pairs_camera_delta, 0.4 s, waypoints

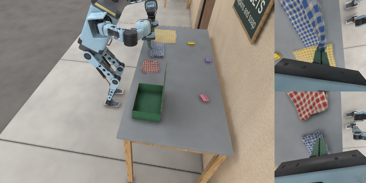R 109 -398 1599, 15 71 69, -97 -1 23, 2. L 153 -571 1766, 15 71 68, -76 -36 54, 2. Base. Camera 973, 0 -70 -71

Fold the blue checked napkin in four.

R: position x=-29 y=+10 z=+17 rotation rx=-0.5 ry=+0.5 rz=-0.5 grip=+1 | L: position x=-28 y=+10 z=+17 rotation rx=-0.1 ry=+0.5 rz=-0.5 grip=-1 | base forward=+0 left=+0 turn_left=+0.0
